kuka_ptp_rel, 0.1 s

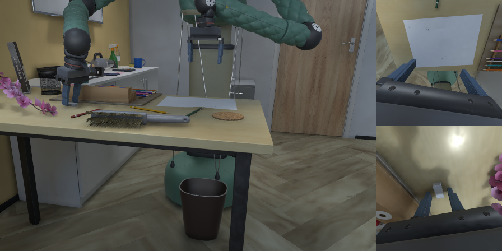R joints 50 40 -72 71 53 -81 -49, 838 -398 760, -3 -24 -97, 99 -14 0, 40. L joints 34 28 -56 112 46 -107 49, 618 51 907, -4 1 -100, -23 -97 0, 110. Torso joints 858. Base. Camera 1739 190 958, -95 -17 -27, -18 98 2

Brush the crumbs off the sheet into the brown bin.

R: PTP_REL {A1 0.34, A2 0.38, A3 -0.13, A4 0.69, A5 0.29, A6 -0.41, A7 0.21}
L: PTP_REL {A1 0.66, A2 0.22, A3 -0.51, A4 -0.68, A5 0.50, A6 1.34, A7 -1.12}
